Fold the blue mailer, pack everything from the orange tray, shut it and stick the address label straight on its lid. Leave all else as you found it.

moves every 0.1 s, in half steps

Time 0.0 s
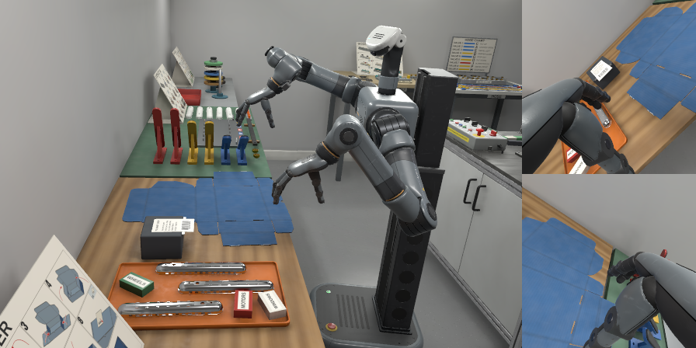C522 R501609639501600500400501510096t517487622i529606624m506607625r482607621e545571723 L531625522500600500600500491096t517513622i529394623m506393625r482393621e617641531

hold
R500496500 L500496500
R500486500e500486500 L500484500e500486500
R500470500e500470500 L500470500e502470501
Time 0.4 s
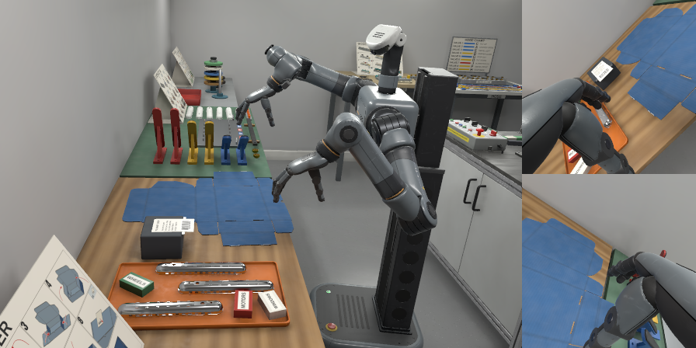C522 R500606639501600500400501510096t517487622i529606624m506607625r482607621e545569723 L531622522500600500600500492096t517513622i529394623m506393625r482393621e616640530

R502458501e500458500 L502458501e500460500
R502450501e500454500 L502450501e497456497
R500448500e500454500 L500450500e495454496
R500452500e500456500 L500454500e497456497
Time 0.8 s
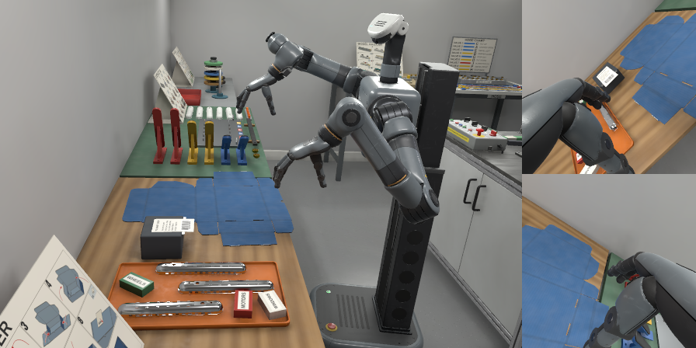C522 R501596639501600500400501510096t517487622i529606624m506607625r482607621e545560723 L531612522499600500600501491096t517513622i529394623m506393625r482393621e616630530

R500460500e500460500 L500460500e500460500
R499462502e500462500 L500462500e502460501
R500462500e500462500 L499462502e502460501
R500462500e500460500 L499460502e500460500
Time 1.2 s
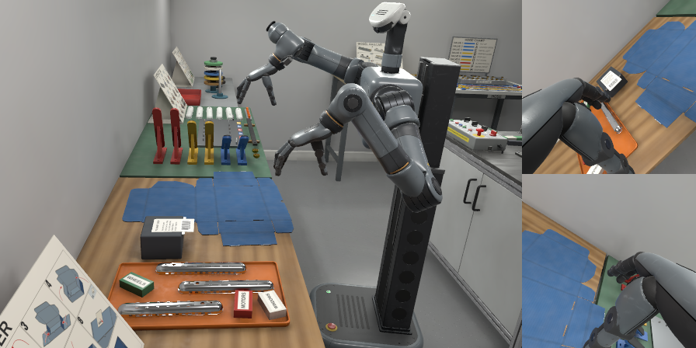C522 R501587639501600500400501510096t517487622i529606624m506607625r482607621e545551723 L531603523500600500600500491096t517513622i529394623m506393625r482393621e616621530

R500460500e500460500 L500460500e500460500
R500460500e500460500 L500460500e500460500
R500460500e500460500 L500460500e500460500
R500462500e500460500 L500462500e501462503
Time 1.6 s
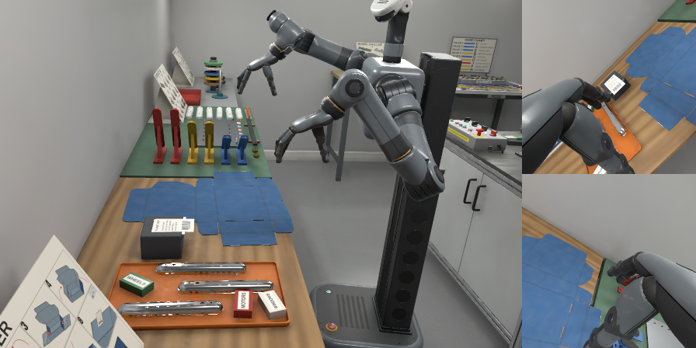C522 R501579639501600500400501510096t517487622i529606624m506607625r482607621e545542722 L531595522500600500600500491096t517513622i529394623m506393625r482393621e616613530

R500470500e499464502 L500470500e506464506
R502484501e499478502 L502484501e506478506
hold
hold
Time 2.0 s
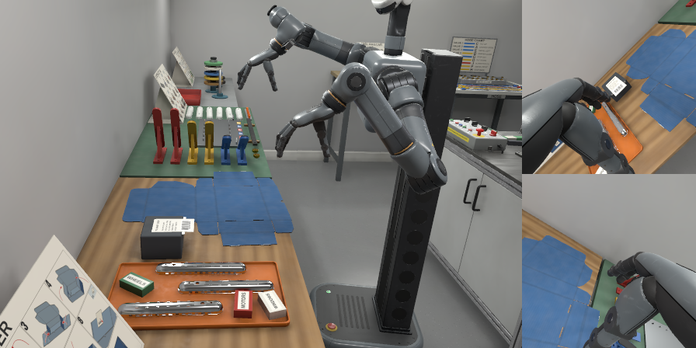C522 R501576639501600500400501510096t517487622i529606623m506607625r482607621e545537723 L531592523500600500600500491096t517513622i529394623m506393625r482393621e617608531

hold
hold
L500498500
B500500498
B500500492
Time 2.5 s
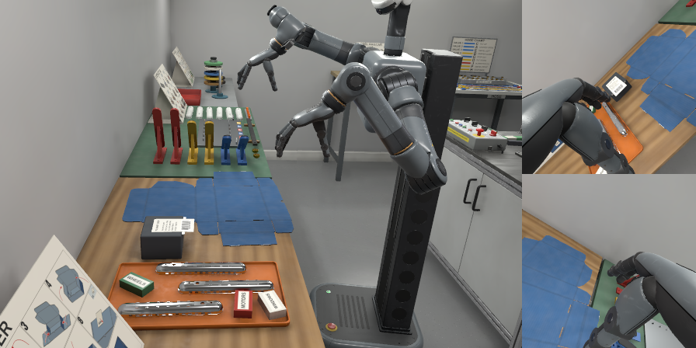C522 R501576639501600500401501510096t517487622i529606623m506607625r482607621e545537723 L531592522500600500600500491096t517513622i529394623m506393625r482393621e616608531

B500500483
B500500473
R499500504 L499498504 B500500465
B500500458
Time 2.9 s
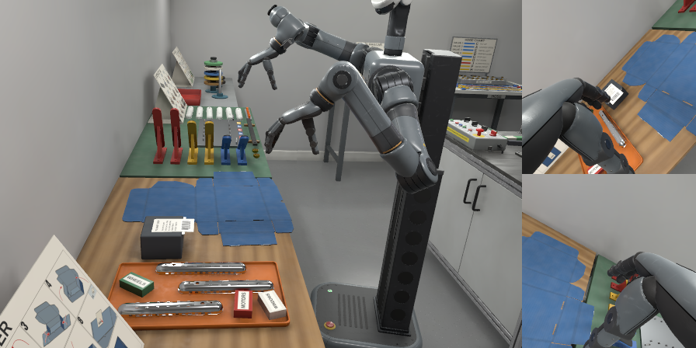C522 R501576647501600500401501517096t517487622i529606623m506607625r482607621e551537728 L523592529499600500599501484096t517513622i529394623m506393625r482393621e609608532

L499498504 B500500452
R502500502 B501500446
B501500440
R500500502 L498500502 B500500434
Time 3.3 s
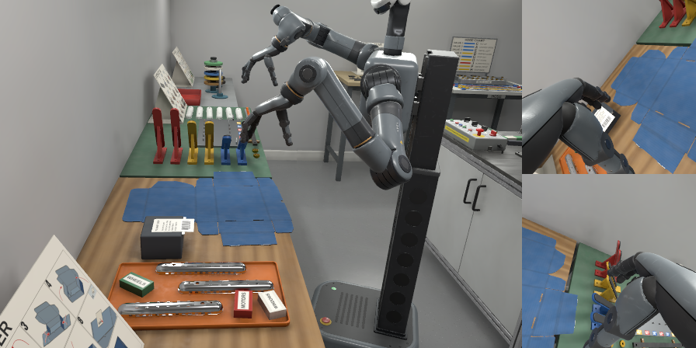C522 R503576668501600500405501532096t517487622i529606623m506607625r482607621e566538740 L506592548500600500595501469096t517513622i529394623m506393625r482393621e591608536

B500500428
R502498502 B500500424
B500500421
B500500419
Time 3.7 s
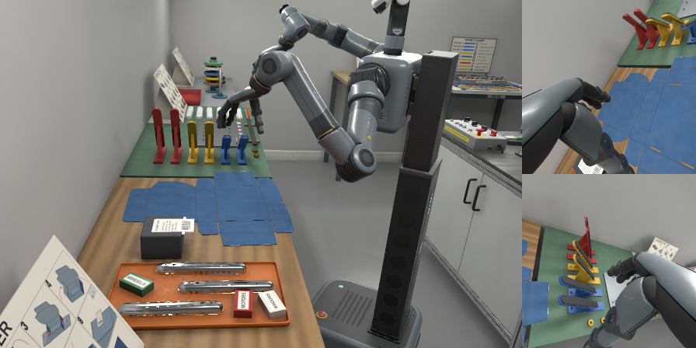C522 R512576695501600500415501553096t517487622i529606623m506607625r482607621e589538751 L488592577500600500586500449096t517513622i529394623m506393625r482393621e569608546

B501500417
B501500415
B501500415
B500500416
